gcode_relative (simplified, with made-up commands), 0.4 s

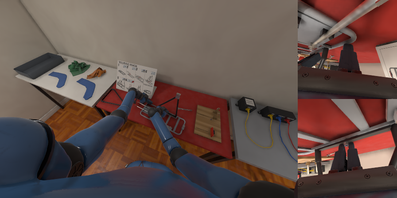R 593 -68 34, 55 -50 -67, 68 73 0, 9. L 669 88 28, 13 -69 -71, 98 18 1, 0. Base. Camera 103 12 805, 61 10 -78, 17 -99 0

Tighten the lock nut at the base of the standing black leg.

T1 G91 G1 X0.5 Y0.7 Z-0.1 A-0.2 B-0.2 C-0.3 S23.9
T2 G91 G1 X0.0 Y0.0 Z0.0 A0.0 B0.0 C0.0 S0.2
